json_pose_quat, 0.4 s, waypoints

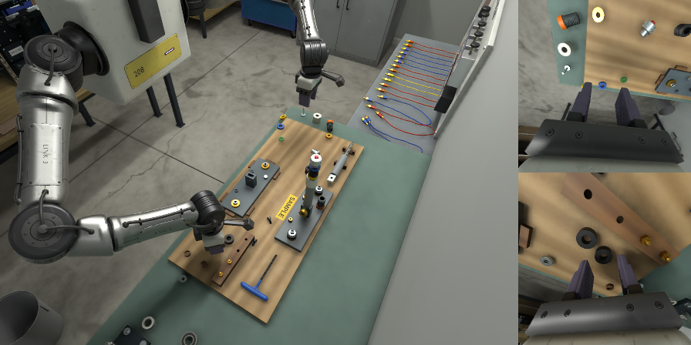R 426 -250 52, 0 0 -100, 70 -72 0, 41. L 432 326 183, 0 0 -100, -1 -100 0, 40. Base. Camera 754 -534 865, -33 54 -77, 86 51 -1
{"right": {"position": [0.426, -0.250, 0.052], "rotation": [0.001, -0.926, -0.377, 0.002], "gripper": 0.041}, "left": {"position": [0.432, 0.326, 0.183], "rotation": [0.001, -1.000, 0.005, 0.000], "gripper": 0.040}, "base": [0.000, 0.000, 0.000]}

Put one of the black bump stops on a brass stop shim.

{"right": {"position": [0.426, -0.249, 0.025], "rotation": [0.001, -0.925, -0.381, 0.002]}, "left": {"position": [0.432, 0.326, 0.184]}}
